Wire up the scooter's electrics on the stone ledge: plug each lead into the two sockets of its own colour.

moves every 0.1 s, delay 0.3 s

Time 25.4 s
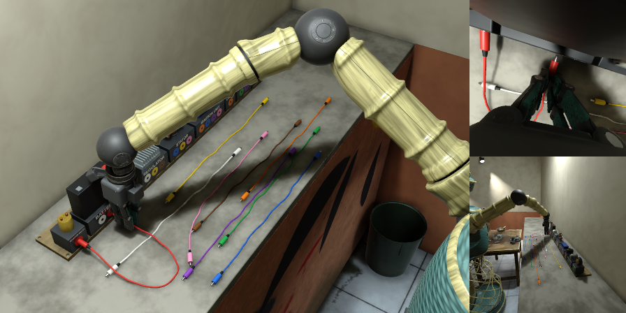C542 R440749469496600503555500584010e549645499

R497500502
hold
hold
R494500504
R492500505
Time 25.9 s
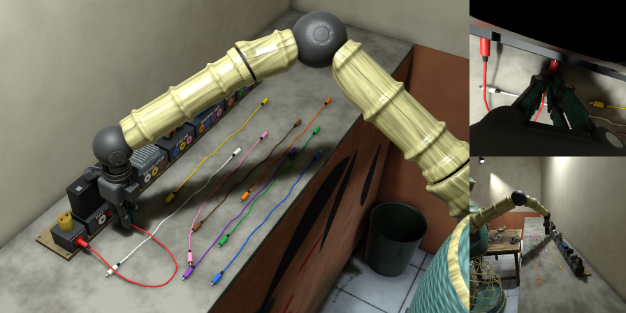C542 R439749469497600503555500584010e548646498

R490500506e498506502
R489500507
hold
hold
R495500503
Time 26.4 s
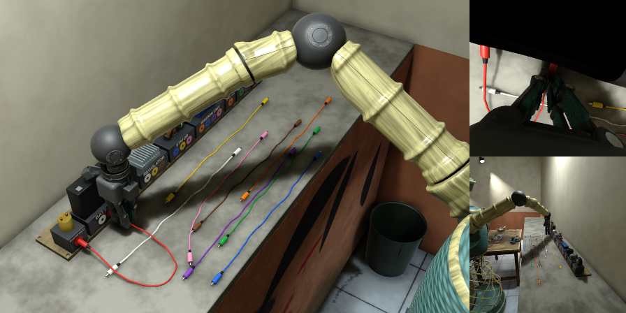C542 R438749470498600503555499584010e547647498

R500500500501500504510
R501500499
hold
hold
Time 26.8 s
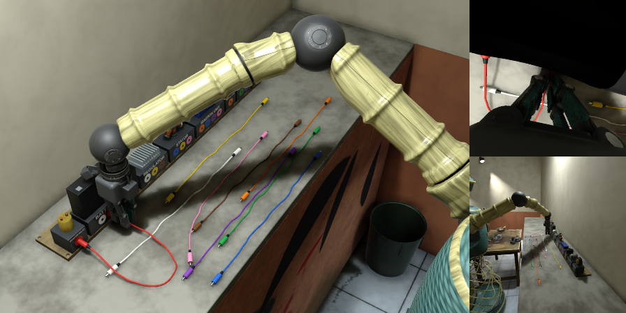C542 R438749470498600502555499584010e548647499

R501497499501500500513
R503490498
R507482497500498500500
R516479500500490500500e517491512
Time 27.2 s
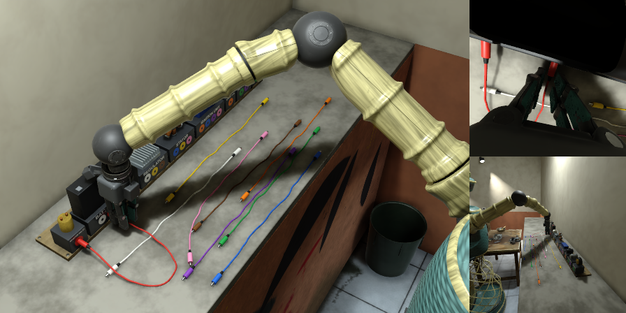C542 R438749470496600503555500583020e548646499

R523483505500480500500e522495522
R522492515499471499500e522503528
R518498522499466498500e519512531
R516502526500464498500e518516531
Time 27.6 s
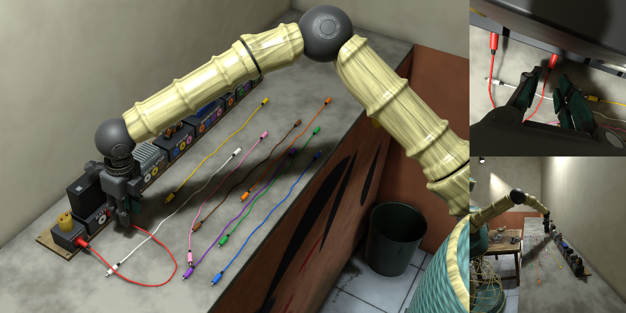C542 R442743469496600503550500587033e552643501

R516501526500463499500e518515528
R517500526500463498500e518514526
R516500525501463498500e517515524
R516502525501463499500e517514523
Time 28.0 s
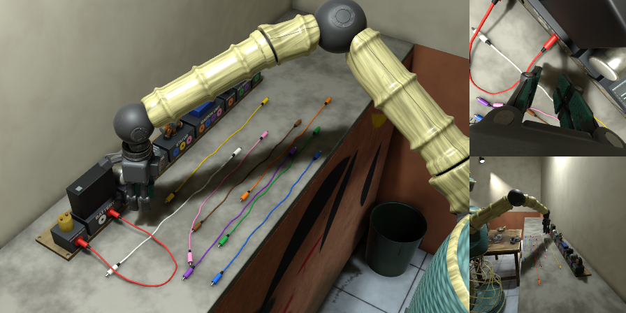C542 R450741477496600500503500600033e561646513

R516502525501463499500e518513521
R516503526501465499500e518513520
R516506524501469499500e516514518
R512511520501479499500
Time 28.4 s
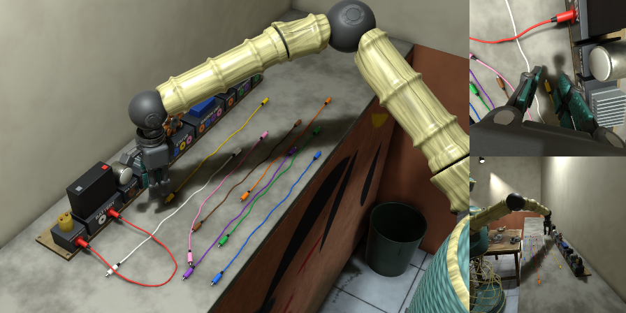C542 R458741489498600499450500586033e569652524

R508514514500490499500
R505512507500496500500
R503507503
R501503501
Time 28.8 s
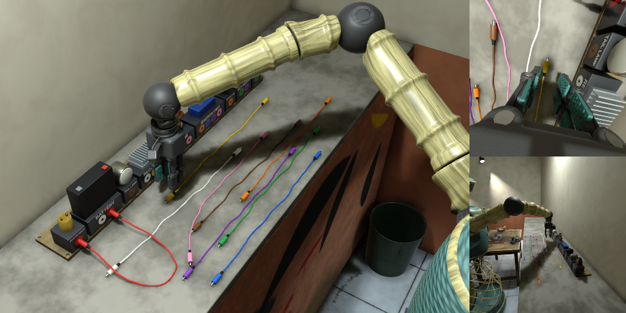C542 R465745500500600500417500555033e577659533

hold
hold
hold
hold
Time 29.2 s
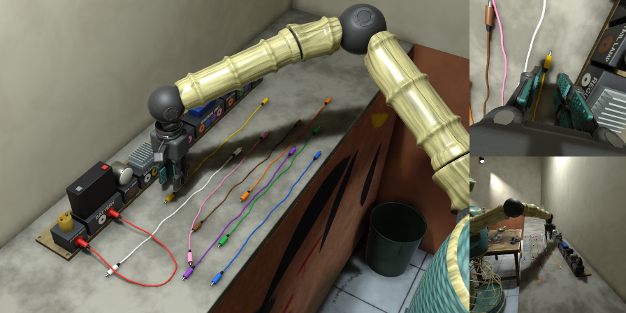C542 R466748502500600500415500553033e578659534

hold
hold
R500499499
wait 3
R501507493501499500487
R502513488501498500500
R502517490500498500500
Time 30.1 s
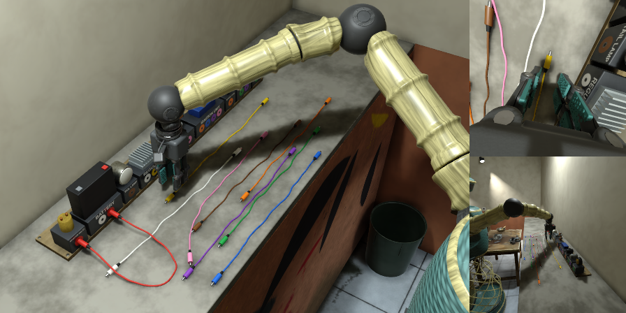C542 R466748501500600500415500553033e578659534

R500516495e496509502
R500514499
R500510500
hold
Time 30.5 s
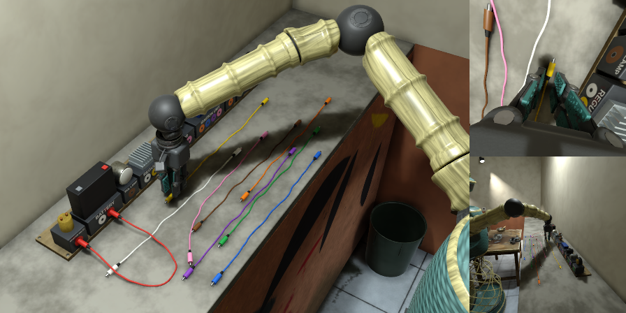C542 R466752498500600500414500551020e576660533

R501503498500499500480
R500503499
R500503500500500500500
R499502500
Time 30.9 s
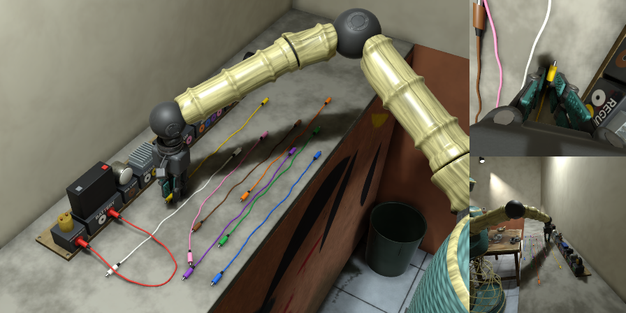C542 R466756498500600500414500551020e575662534

hold
hold
R500491500
R500479500500503500500
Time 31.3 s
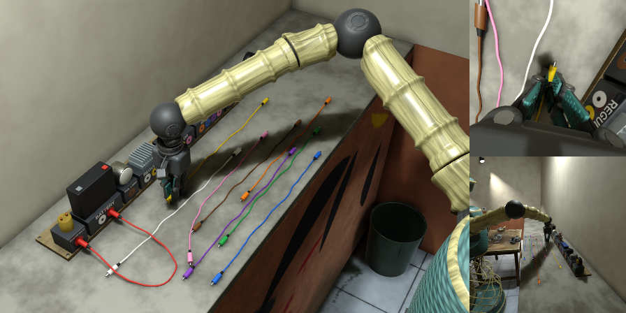C542 R467756498500600500414500551010e575662534

R501472500500513500500e506487498
R502475500500525500500e505487497
R502484501500533500500e504486495
R502493501500537500500e503486494
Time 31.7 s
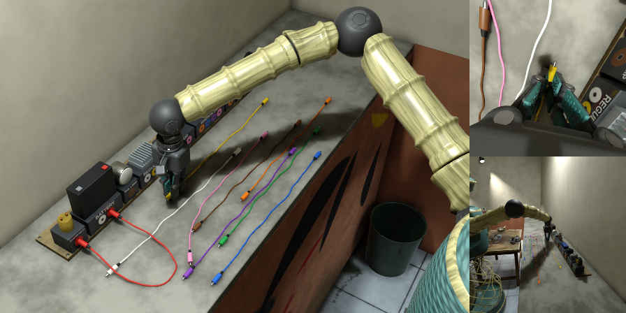C542 R466752498500600500415500552010e576660533

R502497501500538500500e502487494
R503496500500538500500
R503496501500539500500e502487493
R503496501500539500500e502487493
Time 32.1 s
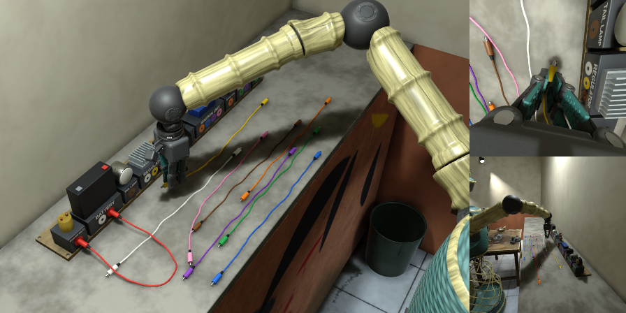C542 R467745499500600500447500585010e578654531

R503497501500538500500e502486492
R502497501500538500500
R500502502500534500500
R498506503500528500500e496496495
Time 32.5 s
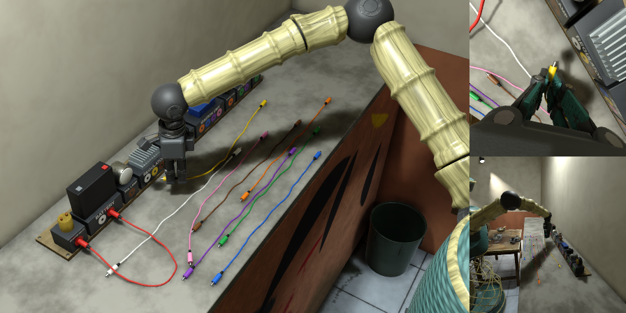C542 R469744499500600500502500600010e579648528

R495513504500516500500
R493516506500506500500
R492511505
R493503503
